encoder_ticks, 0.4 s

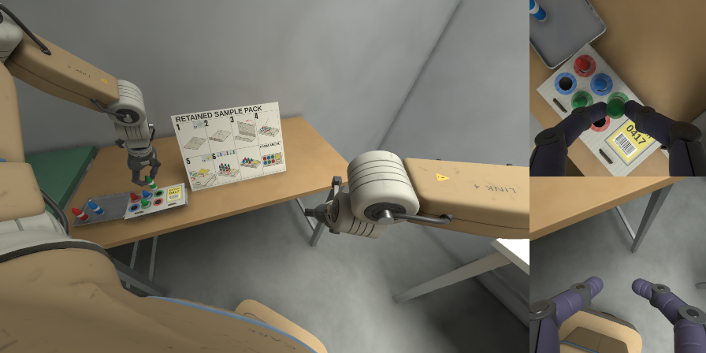R joints 96 -6 -100 99 -78 -29 -93, 422 10 126, 51 15 -84, 28 -96 1, 28, tips 0 -23 146, 0 22 146. L joints -36 134 -6 105 -47 6 -47, 302 601 118, -4 34 -94, 99 10 0, 13, tips 0 13 146, 0 -16 146. Torso joints 498. Base. Camera 95 39 570, 63 31 -71, 44 -90 0
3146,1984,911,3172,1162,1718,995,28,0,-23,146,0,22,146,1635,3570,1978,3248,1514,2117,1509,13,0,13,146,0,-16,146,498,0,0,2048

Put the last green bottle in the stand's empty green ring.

3146,1985,911,3173,1162,1718,996,29,0,-23,146,0,22,146,1585,3563,1996,3236,1531,2095,1520,1,0,3,142,0,0,140,498,0,0,2048
